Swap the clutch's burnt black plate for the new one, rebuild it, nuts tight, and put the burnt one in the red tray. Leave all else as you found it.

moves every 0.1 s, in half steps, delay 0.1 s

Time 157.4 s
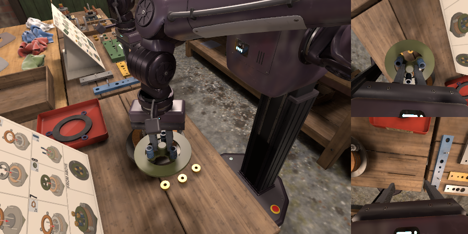C541 R458594434500600500441500581080e493517499 L486598341500600499400500509024e549509302

L479494588e451498551
L480494584e455502552
L483494577e459504551
L488494564e468502543
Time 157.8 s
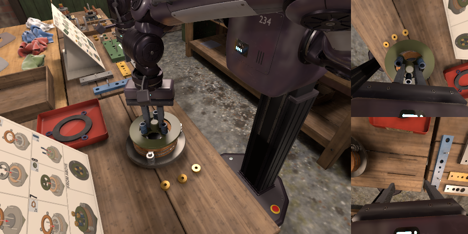C541 R458594434500600500441500581080e493517499 L481598358500600499400500509024e539509314

L491494547e476502535
L495498527e484504524
L498502513e490504512
L501502504e493504505
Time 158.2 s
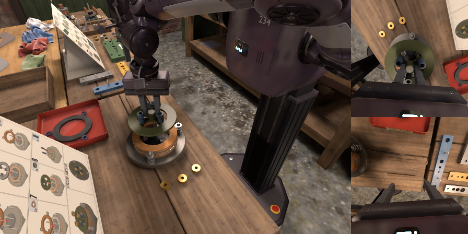C541 R458594434500600500441500581080e493517499 L479599365500600500400500509024e535509319

L504502499e495504503
L504502499e496502503
L504500499e496502503
Le498502502
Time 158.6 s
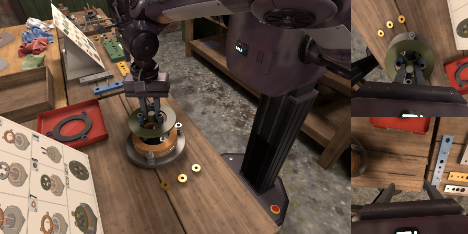C541 R458594434500600500441500581080e493517499 L479600365500600500400500509024e535510319

hold
hold
hold
L504498497
L504504497
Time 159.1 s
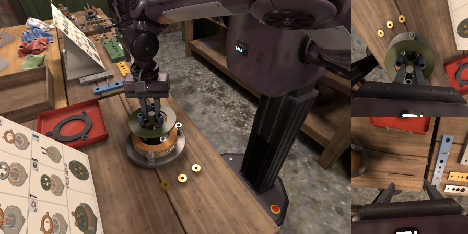C541 R458594434500600500441500581080e493517499 L479600365500600500400500509024e535511319

L504506497
L502506500
hold
L504496499
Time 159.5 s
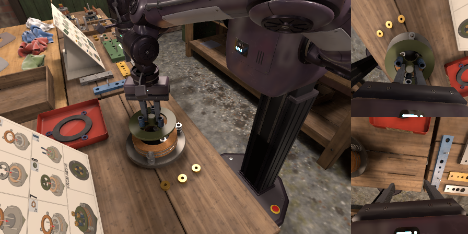C541 R458594434500600500441500581080e493517499 L479603365500600500400500509024e534512318

hold
hold
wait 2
L504510499
L504524499
